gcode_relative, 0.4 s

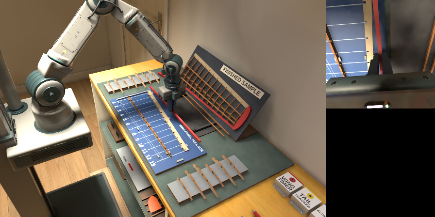R 540 -123 69, 1 0 -100, 100 2 1, 7. Base. Camera 66 -926 801, 37 69 -62, 89 -46 2

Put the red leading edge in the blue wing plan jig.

G91 G1 X-108.8 Y0.8 Z-0.1 A0.0 B0.0 C0.9 S0.1
